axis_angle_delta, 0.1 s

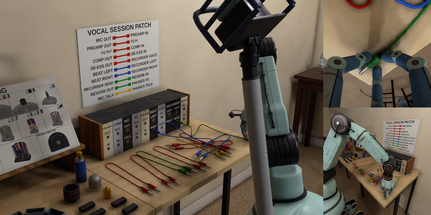R 283 -336 21, -1 0 -100, 23 -97 0, 22, tips 0 -19 147, 16 10 146, -16 9 146. Base. Camera -597 1187 782, 65 -68 -33, -72 -69 0

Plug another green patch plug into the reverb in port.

position: -0.1 -0.1 -0.7; rotation: -0.14 -0.01 0.99 0.3; gripper: 2.2; index: 0.0 0.0 0.0; middle: 0.0 0.0 0.0
base: 0.0 0.0 0.0
